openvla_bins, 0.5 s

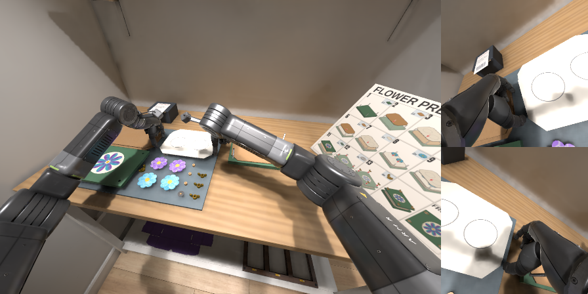R -9 0 608, -6 73 68, 30 -63 71, 39, tips 15 9 125, 15 84 125, 6 44 74, -10 40 66, -21 39 60. L -265 -30 642, 7 75 66, -5 66 -75, 39, tips 15 -9 125, 15 -84 125, 6 -43 75, -10 -40 66, -21 -39 60. Base. Head 0 30. Camera 432, 0 -76 -65

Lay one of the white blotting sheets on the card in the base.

126 129 129 128 128 128 106 128 128 128 128 128 128 128 128 128 128 128 128 128 128 128 130 130 129 128 128 128 104 128 128 128 128 128 128 128 128 128 128 128 128 128 128 128 128 128 128 128 128
